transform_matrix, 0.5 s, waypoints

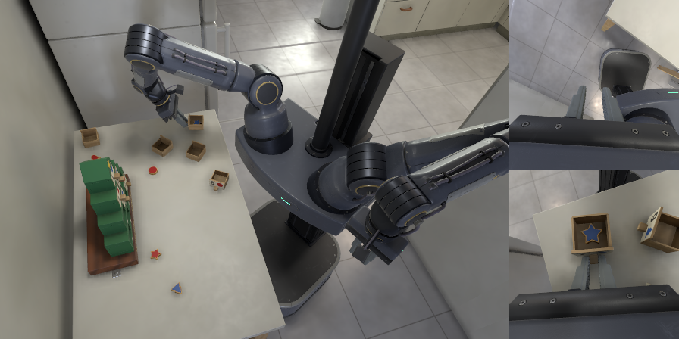R 174 -474 45, -39 32 -87, 63 77 0, 13. L 236 322 295, 0 0 -100, 0 -100 0, 25. Base. Camera 661 361 1012, -45 -41 -80, -73 68 7
right matrix: -0.671 0.633 -0.387 0.174 0.548 0.774 0.316 -0.474 0.500 0.000 -0.866 0.045; gripper: 0.013
left matrix: 1.000 0.003 0.004 0.236 0.003 -1.000 0.000 0.322 0.004 0.000 -1.000 0.295; gripper: 0.025
base: 0.000 0.000 0.000

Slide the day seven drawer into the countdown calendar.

right matrix: -0.833 0.338 -0.439 0.171 0.246 0.936 0.253 -0.474 0.496 0.103 -0.862 0.077; gripper: 0.008
left matrix: 1.000 0.003 0.004 0.236 0.003 -1.000 -0.001 0.322 0.004 0.001 -1.000 0.295
